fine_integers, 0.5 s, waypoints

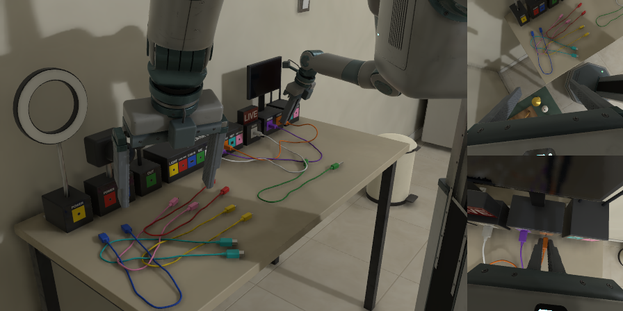R 214 -846 813, 31 -24 -92, -63 -77 -1, 13. L 506 187 1072, 15 -31 -94, -89 -45 0, 128. Base. Camera 397 849 1425, 1 -91 -41, -100 -1 0
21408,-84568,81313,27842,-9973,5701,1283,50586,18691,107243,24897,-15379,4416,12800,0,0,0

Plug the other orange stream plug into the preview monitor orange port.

22600,-85431,81357,27694,-9966,5740,0,50632,18660,107226,24936,-15360,4396,12800,-12,9,0
